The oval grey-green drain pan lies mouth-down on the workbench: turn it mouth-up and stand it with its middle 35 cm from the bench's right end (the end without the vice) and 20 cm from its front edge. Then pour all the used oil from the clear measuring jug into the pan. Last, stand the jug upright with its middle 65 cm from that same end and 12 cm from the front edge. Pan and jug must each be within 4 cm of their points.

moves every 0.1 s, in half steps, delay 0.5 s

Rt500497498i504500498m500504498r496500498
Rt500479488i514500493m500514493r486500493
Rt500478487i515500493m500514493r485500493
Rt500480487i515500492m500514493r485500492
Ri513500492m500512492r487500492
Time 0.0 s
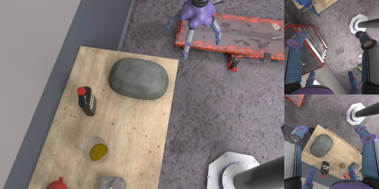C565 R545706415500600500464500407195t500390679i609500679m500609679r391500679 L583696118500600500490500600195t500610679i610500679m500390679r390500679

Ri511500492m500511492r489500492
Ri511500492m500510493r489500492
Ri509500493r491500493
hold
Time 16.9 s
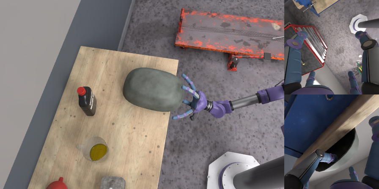C565 R537821398407474525525403494082t500513661i639500661m500614677r361500661 L583696118500600500490500600195t500610679i610500679m500390679r390500679

Rt500495505
Rt500515483i488500509m500494502r512500509
Rt500524472i484500510m500482506r516500510
Rt500518478i484500510m500482506r516500510
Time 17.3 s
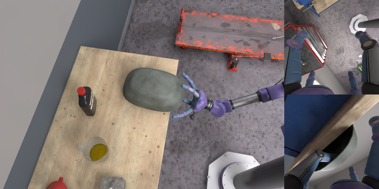C565 R536817398407474525525403494083t500512663i639500661m500614677r361500661 L583696118500600500490500600195t500610679i610500679m500390679r390500679

R500500500t500490510i483500509m500483505r517500509
Ri483500508m500484504r517500508
Rt500497502i483500507m500485503r517500507
Rt500518473i483500506m500486503r517500506
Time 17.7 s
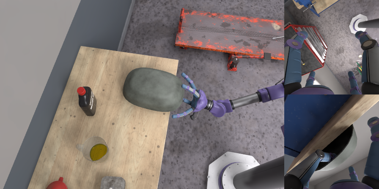C565 R536817398407474525525403494075t500517659i634500665m500611678r366500665 L583696118500600500490500600195t500610679i610500679m500390679r390500679

Rt500518471i482500505m500487502r518500505
Rt500511477i482500505m500487502r518500505
Rt500509475i483499505m500486502
Rt500510472
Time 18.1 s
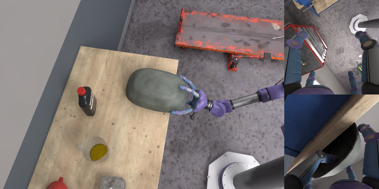C565 R536817398407474525525403494055t500515660i614500676m500589684r387500676 L583696118500600500490500600195t500610679i610500679m500390679r390500679

hold
Ri482500506
R502502501501502498500
R501492498507502497500
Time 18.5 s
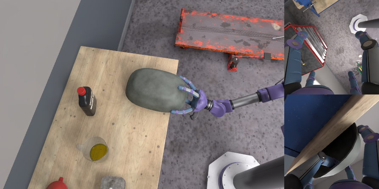C565 R536817398407474525525403494034t500528641i612500677m500582686r389500677 L583696118500600500490500600195t500610679i610500679m500390679r390500679

R502478497513502494500
R500460496522500488500
R500448493530500483500
R498440485538500481500
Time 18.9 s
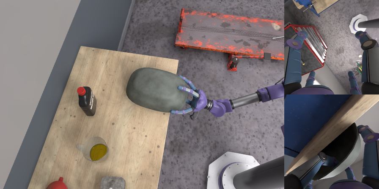C565 R536817398407474524525403493033t500530638i611500677m499583687r388501677 L584696118500600500490500600195t500610679i610500679m500390679r390500679

R497438479545500481500
R493442474550498482500
R492448471550496485500
R490452467549496486500
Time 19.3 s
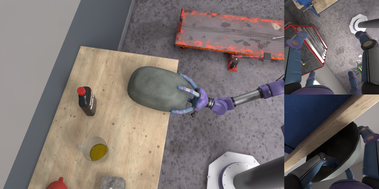C565 R536812397405477522519404482031t500530635i611503677m497581687r387500676 L583696118500600500490500600195t500610679i610500679m500390679r390500679

R488454464550496489500
R486456463550496489500
R484460461550496489500
R480464461549496491500m501493500
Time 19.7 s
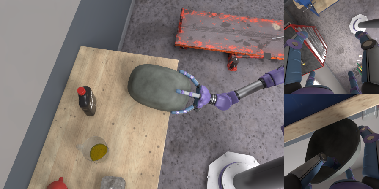C565 R535800393402484514507412453029t500531634i611502677m497580687r387500676 L583696118500600500490500600195t500610679i610500679m500390679r390500679

R476470463549496491500t500506483i479498506r520499506
R474472469547496490500t500505485i477498507m498494500r519499506
R472474473547494490500i476498508m498494501r518499506
R470478476546494491500m498493501r517499505
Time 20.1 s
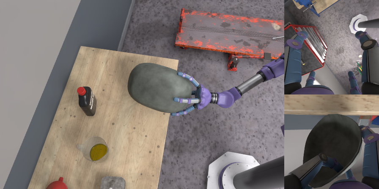C565 R533791385401490506502434425024t500532631i613502677m499576688r387500676 L583696118500600500490500600195t500610679i610500679m500390679r390500679

R468482480543494492500
R469488485543494492500
R469494490543494492500
R471502493543494492500
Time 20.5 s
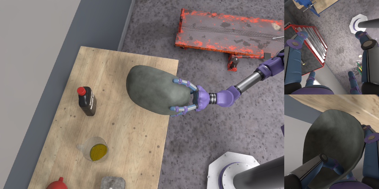C565 R528786378400497501500462407021t500533629i615502675m500574688r389500677 L583696118500600500490500600195t500610679i610500679m500390679r390500679

R469504497543492492500
R468504501546492491500
R469502508549492491500
R471504512549494491500
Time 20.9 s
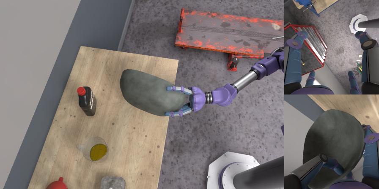C565 R521784374400506497503493400021t500533629i615503675m499574688r389500677 L583696118500600500490500600195t500610679i610500679m500390679r390500679

R471504512549494491500
R473504513549494491500
R476504515550492492500m499491500
R478506517550492492500r517497505
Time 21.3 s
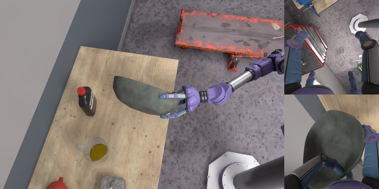C565 R515785373401515495509524403021t500533628i615503675m499574688r389500677 L583696118500600500490500600195t500610679i610500679m500390679r390500679

R480508516549494491500
R484512514549496491500
R490514512549496493500
R494518510549496493500
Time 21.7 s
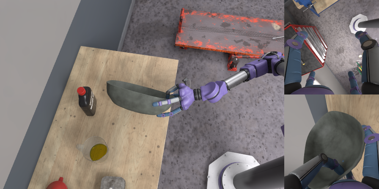C565 R509787376403525497517555418023t500533628i615504676m499575688r389502677 L583696118500600500490500600195t500610679i610500679m500390679r390500679

R496520510548496495500
R498526503549498498500
R501530498548498500500
R502528494540498500500
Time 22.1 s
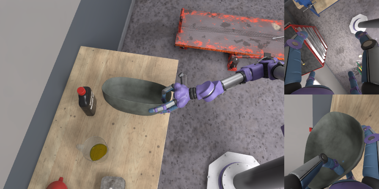C565 R505790380406533503525578443023t500533627i615504676m498576688r388502676 L583696118500600500490500600195t500610679i610500679m500390679r390500679

R500520493533498500500
R500510496519500500500
hold
R500498500500500504500
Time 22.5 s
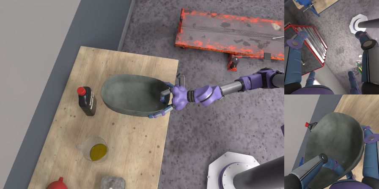C565 R505795381407535513531592474024t500533627i614505676m498577688r388503676 L583696118500600500490500600195t500610679i610500679m500390679r390500679

hold
hold
R503500499
R502504501502500504500
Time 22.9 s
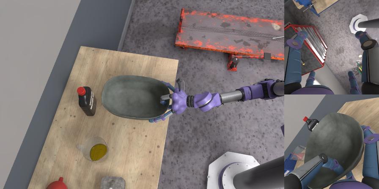C565 R505799381408534519533594493024t500533627i614505676m498577688r388503676 L583696118500600500490500600195t500610679i610500679m500390679r390500679

R500508500
R500510500
R501510498
R500498500
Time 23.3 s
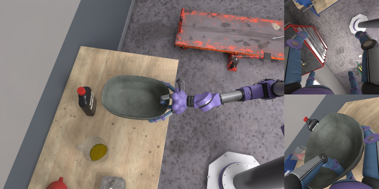C565 R504799381407533518532594493024t500533627i614505676m498577688r388503676 L583696118500600500490500600195t500610679i610500679m500390679r390500679

hold
hold
hold
hold
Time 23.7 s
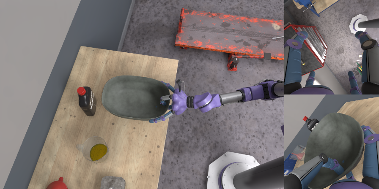C565 R505800381407533519532595494024t500533627i614505676m498577688r388503676 L583696118500600500490500600195t500610679i610500679m500390679r390500679

hold
Rt500495513i508500496m503507497r493500496
Rt500483529i513500493m505507497r488500493
Rt500482529m506507497r487500493
R502504501499500497500t500487513i509500495m505507497r493500497
Rt500489506i499500500m504507496r502500501
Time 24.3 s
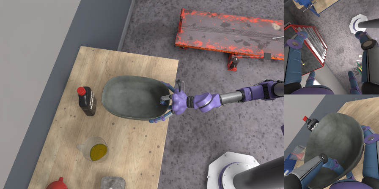C565 R505800381407533519532594494024t500533627i614504676m498577688r388503676 L583696118500600500490500600195t500610679i610500679m500390679r390500679

Rt500489506i496500502m501507497r505500503
Rt500487508m498507497r505500503
Rt500485509m495507497
Rt500482511m492507496
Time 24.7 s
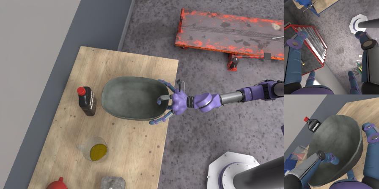C565 R504800380407532519531595493043t500518655i625504670m502580685r376503670 L584696118500600500490500600195t500610679i610500679m500390679r390500679

R500504500500500500500t500479512i499500501m491507496
Rt500476512m492507496
R501504498t500477509m495507496
Rt500478506m499507496
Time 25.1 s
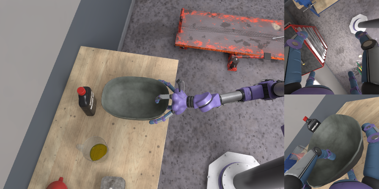C565 R504800381407533519532594493056t500504662i623504671m503579683r380503672 L583696118500600500490500600195t500610679i610500679m500390679r390500679

Rt500479504m503508496
Rt500479503m507509498
R506502499t500479502m510512500
R514496500t500480500m511508500
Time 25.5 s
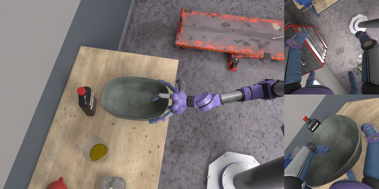C565 R504800381407533519533594494082t500477677i622504672m496578679r381503673 L584696118500600500490500600195t500610679i610500679m500390679r390500679

R527490498503500499500t500481499m509505501
R539486494t500483498m503501502
R549480491t500490498i500499500m495497502r500499500
R561474487t500498498i500498500m492496501r500498501
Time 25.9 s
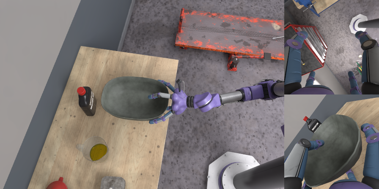C565 R504799380407533518532594494109t500449683i622504672m499578677r381503673 L584696118500600500490500600195t500610679i610500679m500390679r390500679

R570468483494502498500t500502498i500497500r500498501
R575462479482508498500t500503499i500497500m497498500r500498501
R560462477466514497500t500502499
R532468475451518495500t500503499
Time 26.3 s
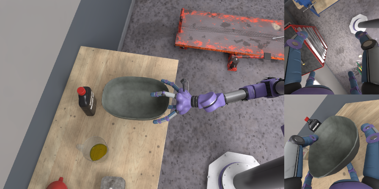C565 R511797380407533519532594494139t500426682i622504672m508584679r381503673 L583696118500600500490500600195t500610679i610500679m500390679r390500679

R506476473440520493500t500501499
R490480467437522491500
R483482460437520491500t500499500
R474480455437518491500
